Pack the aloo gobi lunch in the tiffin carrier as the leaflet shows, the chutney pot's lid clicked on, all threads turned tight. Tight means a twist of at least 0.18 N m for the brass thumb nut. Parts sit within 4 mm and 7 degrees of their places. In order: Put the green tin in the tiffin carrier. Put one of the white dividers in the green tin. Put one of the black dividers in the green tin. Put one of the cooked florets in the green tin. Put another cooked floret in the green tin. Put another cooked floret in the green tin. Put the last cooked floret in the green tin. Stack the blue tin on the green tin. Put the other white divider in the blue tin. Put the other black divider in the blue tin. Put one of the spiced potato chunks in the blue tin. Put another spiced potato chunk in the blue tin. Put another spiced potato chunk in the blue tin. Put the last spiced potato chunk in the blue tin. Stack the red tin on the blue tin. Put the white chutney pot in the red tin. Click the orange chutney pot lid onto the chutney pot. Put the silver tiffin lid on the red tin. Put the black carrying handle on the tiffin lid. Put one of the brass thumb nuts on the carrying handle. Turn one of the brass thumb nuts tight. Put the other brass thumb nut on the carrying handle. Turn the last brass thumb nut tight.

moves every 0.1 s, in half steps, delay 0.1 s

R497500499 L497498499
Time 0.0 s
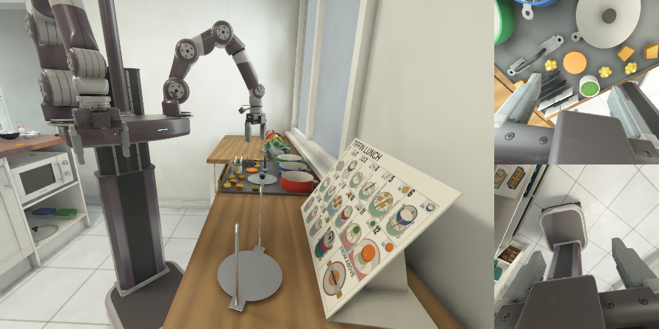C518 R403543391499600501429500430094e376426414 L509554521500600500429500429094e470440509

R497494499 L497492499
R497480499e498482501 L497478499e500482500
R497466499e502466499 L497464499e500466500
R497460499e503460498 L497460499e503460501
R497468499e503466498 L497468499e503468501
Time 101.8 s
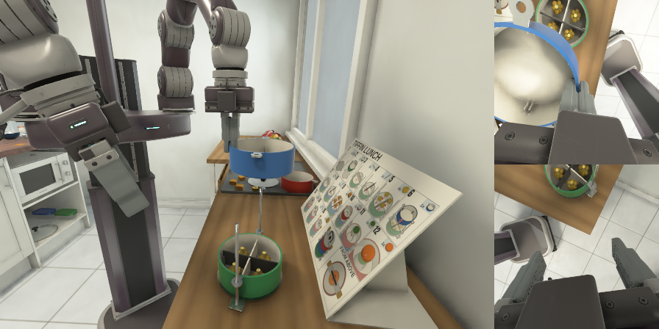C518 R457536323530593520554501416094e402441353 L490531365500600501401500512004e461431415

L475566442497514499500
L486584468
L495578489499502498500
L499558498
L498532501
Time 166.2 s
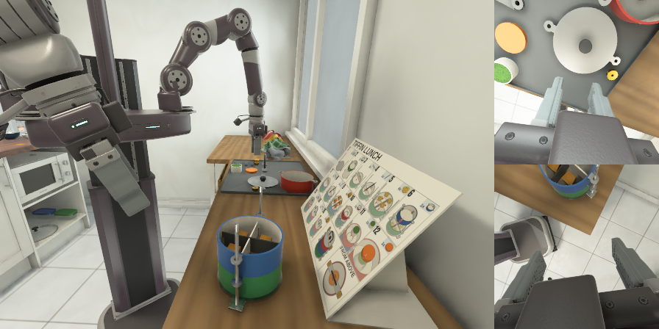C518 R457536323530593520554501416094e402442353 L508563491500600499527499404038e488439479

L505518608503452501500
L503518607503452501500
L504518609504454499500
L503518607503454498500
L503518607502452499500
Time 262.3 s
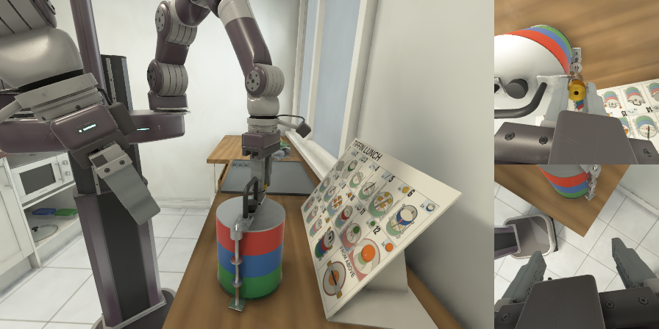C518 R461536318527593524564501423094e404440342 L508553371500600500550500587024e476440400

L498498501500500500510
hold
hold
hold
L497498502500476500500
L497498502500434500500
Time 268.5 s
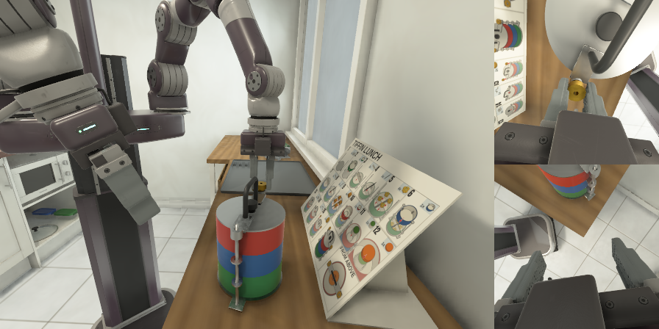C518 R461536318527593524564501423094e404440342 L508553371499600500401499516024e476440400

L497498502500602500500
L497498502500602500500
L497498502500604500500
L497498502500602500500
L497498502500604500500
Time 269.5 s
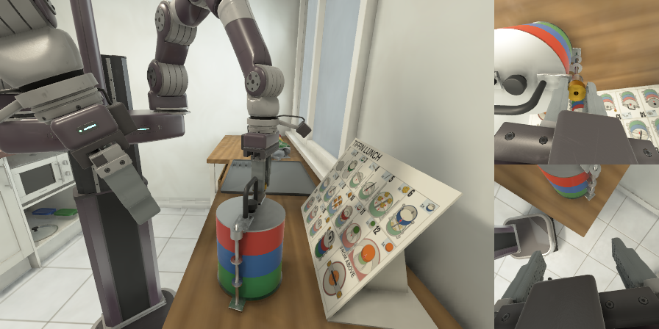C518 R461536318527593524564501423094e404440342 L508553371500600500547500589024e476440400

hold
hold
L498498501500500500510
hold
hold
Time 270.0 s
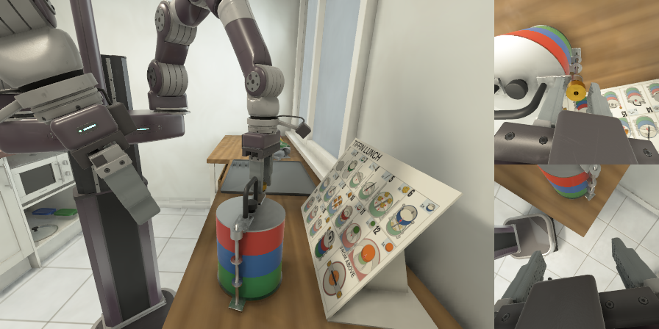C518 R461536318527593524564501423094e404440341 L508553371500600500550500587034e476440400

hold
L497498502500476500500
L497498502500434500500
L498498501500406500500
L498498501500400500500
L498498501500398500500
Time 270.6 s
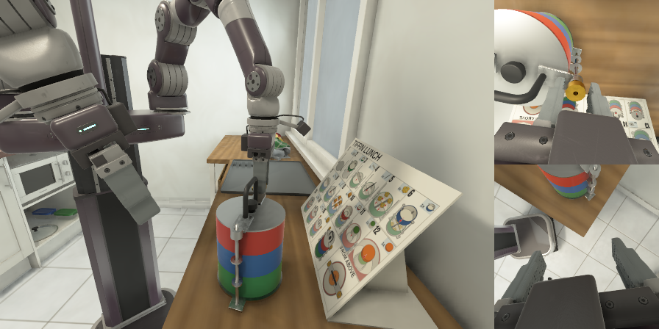C518 R461536318527593524564501423094e404440341 L508553371499600500510500599034e476440400

L497498499500396500500
L497498499500396500500
L497498502502398499500
Re502504499 L497498502502398499500e505496494
L498498501500398500500
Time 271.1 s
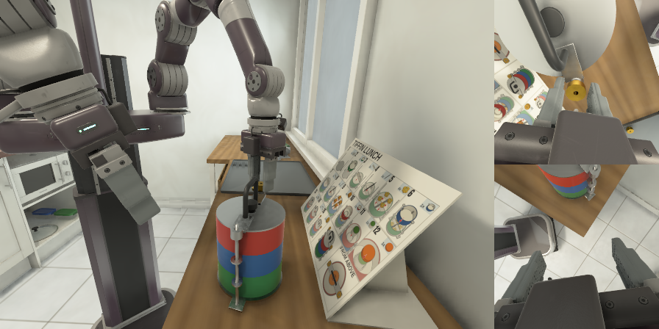C518 R461536318527593524564501423094e404440341 L508553371499600501423499563034e476440400

L500498500500398500500
L498498501500398500500
L497498499499398498500
L497498502500398500500
L497498502500396500500
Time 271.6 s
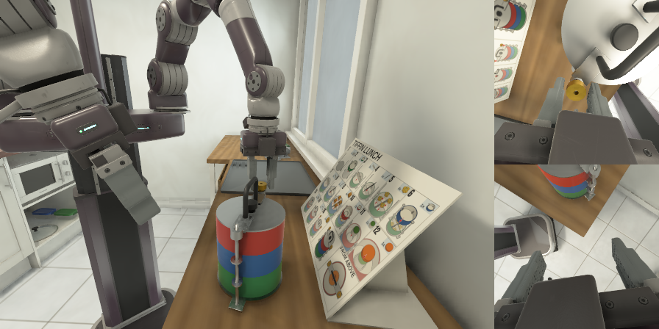C518 R461536318527593524564501423094e404440342 L508553371500600500404500471034e477439399

L498498501500398500500
L498498501500400500500
L498498501500398500500
L497498499499398498500
L497498499499398498500
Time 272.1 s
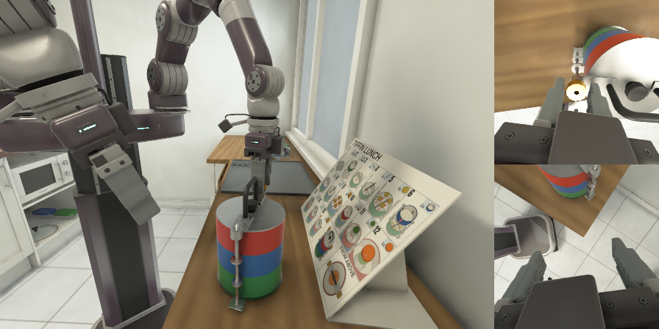C518 R461536318527593524564501423094e404440342 L508553371499600500471500404034e477440399

L497498502500398500500
L497498502500398500500
L498498501500398500500
L498498501499398498500
L498498501499398498500
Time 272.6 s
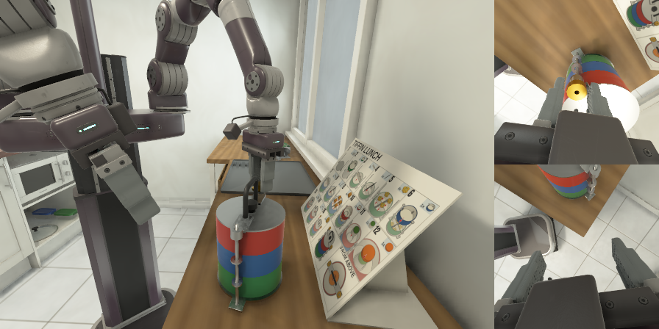C518 R461536318527593524564501423094e404440342 L508553371500600500564501423034e477439399

L498498501500398500500
L498498501500398500500
L498498501499398498500
L498498501499422498500
L497498502500464500500
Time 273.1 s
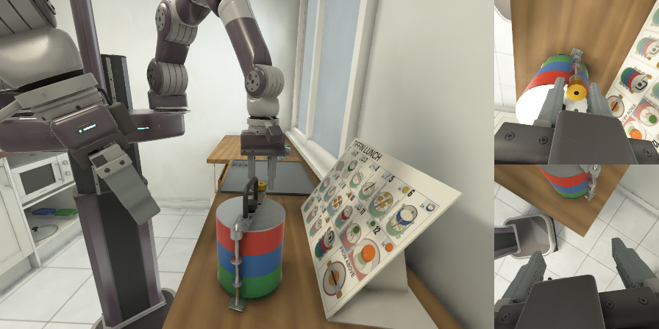C518 R461536318527593524564501423094e404440342 L508553371500600500600500510034e477439399

hold
L498498501500500500500
L498498501500500500466
hold
hold
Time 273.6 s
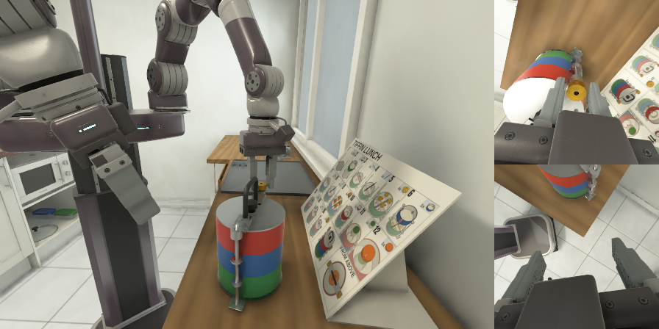C518 R461536318527593524564501423094e404440342 L508553371500600500597500526024e477439399

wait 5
L497498502
hold
hold
L497498502500544500500
L497498502500588500500
L497498502500600500500
L497498502500602500500
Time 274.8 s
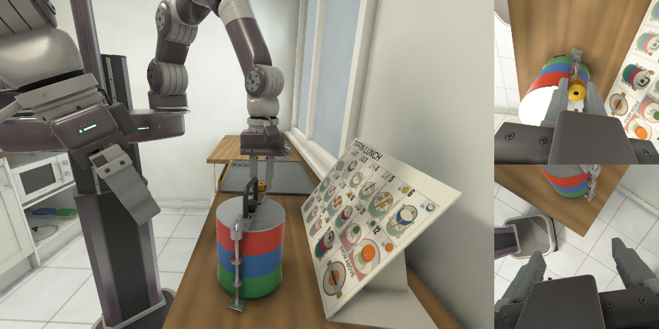C518 R461536318527593524564501423094e404440342 L508553371500600500599500483024e477439399

L496498501500602500500
L494498502500604500500
L494498502500602500500
L494498502500600500500
L495498503500602500500
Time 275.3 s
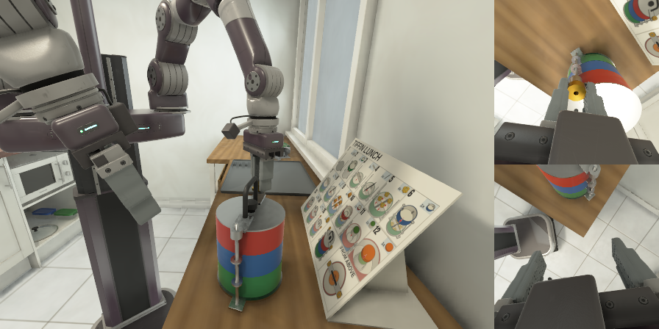C518 R461536318527593524564501423094e404440342 L508553371500600500541500409024e476439400

L495498503500602500500
L497498502500602500500
L496498501500602500500
L494498502500602500500
L495498503500604500500
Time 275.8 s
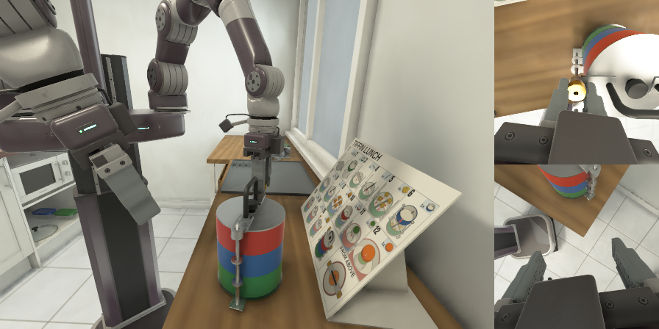C518 R461536318527593524564501423094e404440342 L508553371500600500448500415024e477439400

L495498503500604500500
L497498502500600500500
L497498502500602500500
L497498502500604500500
L497498502500602500500
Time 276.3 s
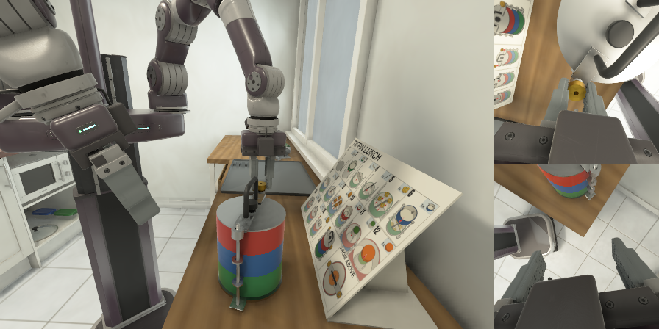C518 R461536318527593524564501423094e404440342 L508553371499600500400499497024e477440400

L497498502500600500500
L497498502500600500500
L497498502500604500500
L497498502500604500500
L497498502500602500500
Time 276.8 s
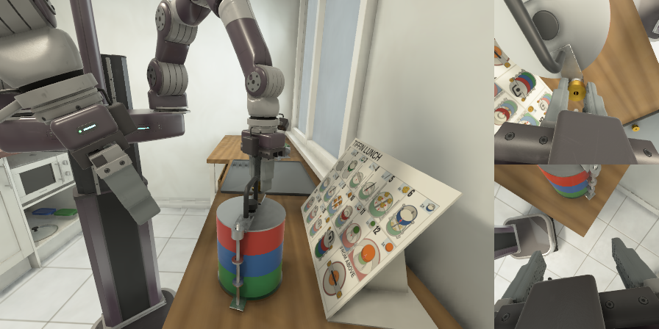C518 R461536318527593524564501423094e404440342 L508553371499600500442499581024e477440400

L497498502500602500500
L498498501500602500500
L498498501500602500500
L498498501500596500500
L498498501500558500500
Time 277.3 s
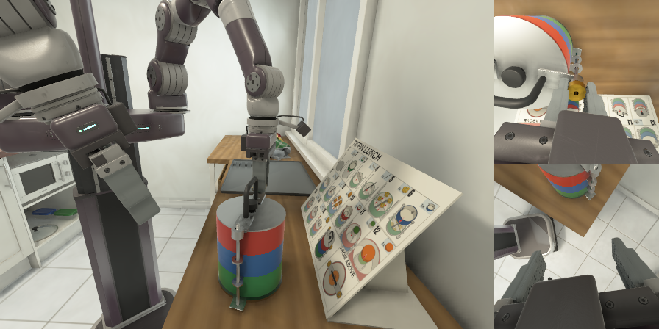C518 R461536318527593524564501423094e404440342 L508553371500600501535500594024e477440399

hold
hold
hold
L498498501500500500510
hold
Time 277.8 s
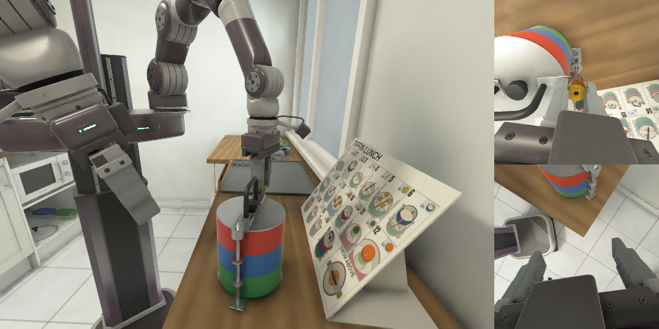C518 R461536318527593524564501423094e404440342 L508553371500600501550500587027e477440399

hold
hold
L497498502500476500500
L497498502500436500500
L498498501499408498500
L497498499499398498500
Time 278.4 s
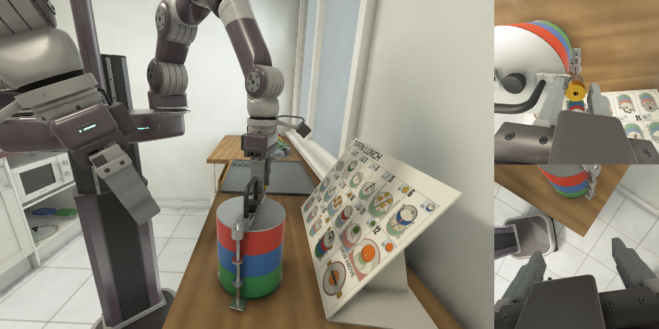C518 R461536318527593524564501423094e404440342 L508553371499600501529500596034e477440399

L497498499500398500500
L498498501501398502500
L498498501500398500500
L498498501500398500500
L497498502500396500500
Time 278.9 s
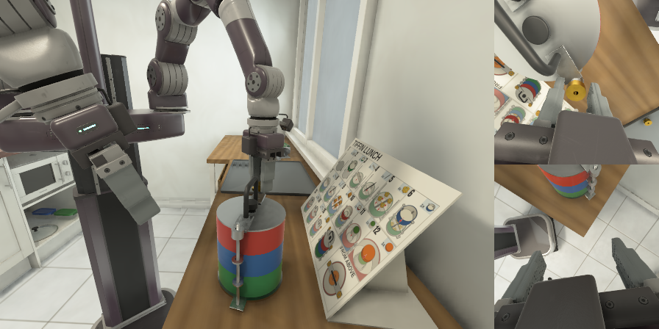C518 R461536318527593524564501423094e404440342 L508553371499600500437500578034e477440400

L497498502500398500500
L497498502500398500500
L498498501500398500500
L498498501500398500500
L497498499500400500500
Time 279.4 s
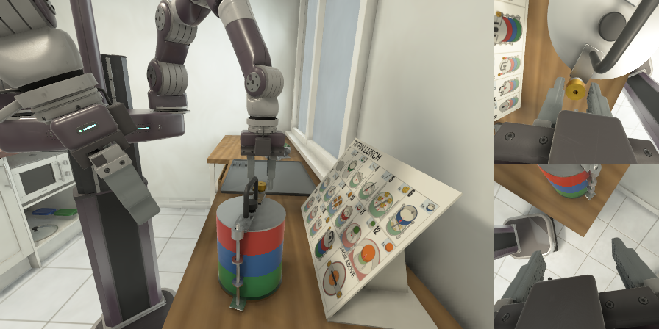C518 R461536318527593524564501423094e404440342 L508553371500600500401500489034e477440400

L497498499500398500500
L498498501500396500500
L498498501500398500500
L498498501500400500500
L497498502500398500500
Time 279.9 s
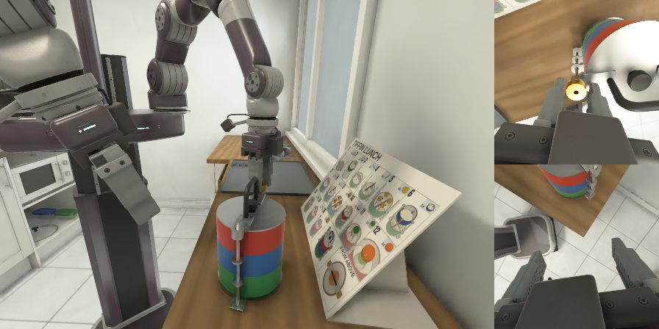C518 R461536318527593524564501423094e404440342 L508553371500600500453500412034e477440400

L497498502500398500500
L498498501499398498500
L498498501499396498500
L498498501500398500500
L498498501500398500500
